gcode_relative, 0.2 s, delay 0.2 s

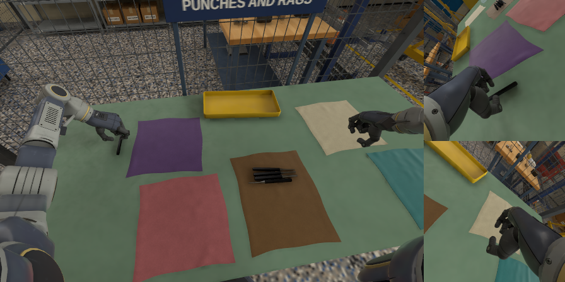R 503 -479 962, -1 1 -100, 99 11 -1, 13, tips 17 27 107, 17 67 107, 7 43 74, -10 41 66, -22 39 59. L 564 366 873, 0 0 -100, -15 99 0, 13, tips 17 -27 107, 18 -66 108, 6 -44 74, -10 -40 66, -22 -39 60. Base. Head 0 52. Camera 109 0 1453, 61 0 -79, 0 -100 0

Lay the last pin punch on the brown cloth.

T1 G91 G1 X0.0 Y0.0 Z0.0 A0.0 B0.0 C0.0 S12.8
T2 G91 G1 X-0.9 Y-0.4 Z-9.9 A0.0 B0.0 C0.0 S12.7
